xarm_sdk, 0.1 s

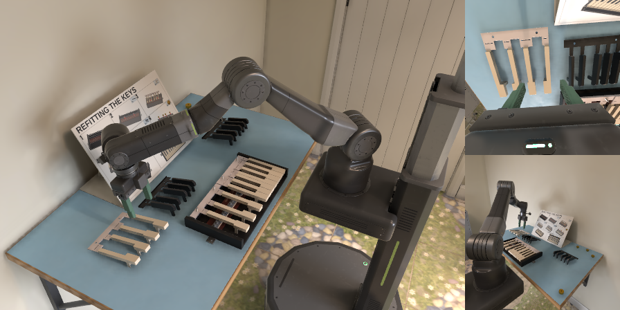R 555 444 105, -17 -1 -98, 2 -100 1, 72. Base. Camera -75 1109 1004, 35 -70 -63, -89 -45 1
arm.set_servo_cartesian([554.7, 443.7, 104.9, 179.4, 10.1, 0.8])
arm.set_gripper_position(553)
base.move(0.0, 0.0, 0.0)

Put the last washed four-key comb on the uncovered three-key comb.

arm.set_servo_cartesian([580.4, 487.5, 90.3, 179.8, 10.8, 0.6])
base.move(0.1, 0.0, 0.0)
